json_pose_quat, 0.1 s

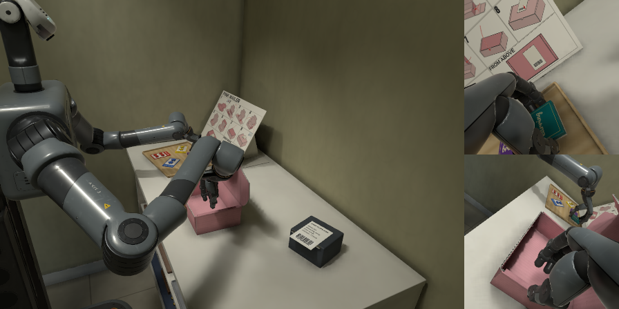R 489 -147 122, 1 0 -100, 1 100 0, 29, tips 17 24 124, 26 69 125, 6 69 124, -15 70 121. L 628 340 28, 0 0 -100, -99 -16 0, 50, tips 17 -12 124, 26 -78 125, 6 -79 125, -15 -79 121. Base. Camera 180 -947 681, 39 82 -42, 91 -42 3
{"right": {"position": [0.489, -0.147, 0.122], "rotation": [0.006, 0.005, 1.000, 0.000], "gripper": 0.029, "thumb": [0.017, 0.024, 0.124], "index": [0.026, 0.069, 0.125], "middle": [0.006, 0.069, 0.124], "ring": [-0.015, 0.070, 0.121]}, "left": {"position": [0.628, 0.340, 0.028], "rotation": [0.000, 0.762, -0.648, 0.001], "gripper": 0.050, "thumb": [0.017, -0.012, 0.124], "index": [0.026, -0.078, 0.125], "middle": [0.006, -0.079, 0.125], "ring": [-0.015, -0.079, 0.121]}, "base": [0.000, 0.000, 0.000]}

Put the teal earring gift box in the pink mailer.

{"right": {"position": [0.489, -0.147, 0.123]}, "left": {"position": [0.628, 0.339, 0.057], "rotation": [0.000, 0.762, -0.648, 0.002], "gripper": 0.035, "thumb": [0.018, -0.028, 0.122], "index": [0.025, -0.069, 0.124], "middle": [0.006, -0.075, 0.124], "ring": [-0.015, -0.076, 0.120]}}
